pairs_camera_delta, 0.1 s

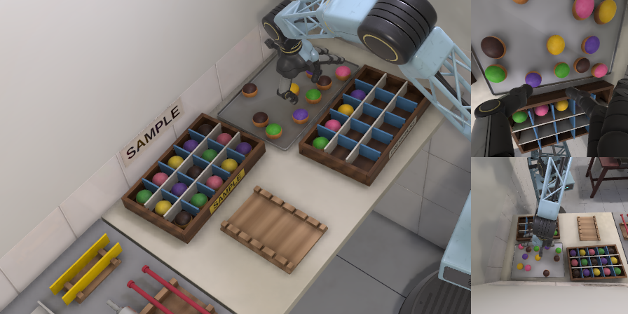R 194 -197 1950, 27 51 82, 69 -69 21, 63, tips 0 -45 176, 30 123 159, 0 42 178, -30 124 157. Base. Camera 1508, -13 -63 -77

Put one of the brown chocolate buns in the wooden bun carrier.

position x=-42 y=+9 z=+0 rotation rx=-2.8 ry=-6.9 rz=-5.7 grip=+1 thumb thumb_x=+0 thumb_y=+0 thumb_z=+0 index index_x=+0 index_y=+2 index_z=-2 middle middle_x=+0 middle_y=+0 middle_z=+0 ring ring_x=+0 ring_y=-1 ring_z=+1
